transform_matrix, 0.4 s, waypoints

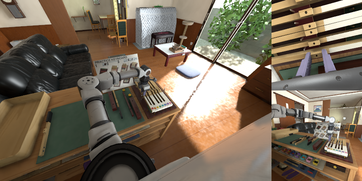R 711 -282 84, 0 0 -100, -100 0 0, 28. Base. Camera 245 -30 658, 65 -25 -72, -37 -93 0
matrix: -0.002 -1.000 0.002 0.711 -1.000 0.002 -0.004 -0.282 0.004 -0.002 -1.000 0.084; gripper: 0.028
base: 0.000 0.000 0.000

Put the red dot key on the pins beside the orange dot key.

matrix: -0.002 -1.000 0.004 0.711 -1.000 0.002 -0.004 -0.282 0.004 -0.004 -1.000 0.074; gripper: 0.000
